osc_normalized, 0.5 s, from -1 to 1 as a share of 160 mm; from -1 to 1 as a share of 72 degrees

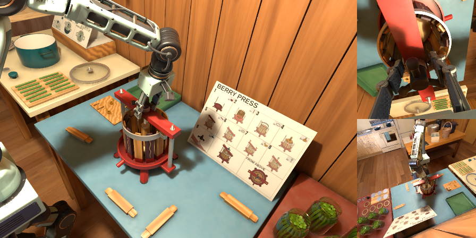R 497 -78 261, 0 32 -95, -100 0 0, 56. Base. Camera 79 -570 787, 58 48 -66, 68 -73 7

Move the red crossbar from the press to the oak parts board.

[-0.001, 0.002, -0.001, 0.000, 0.000, 0.000, 0.71, 0.000, 0.000, 0.000]
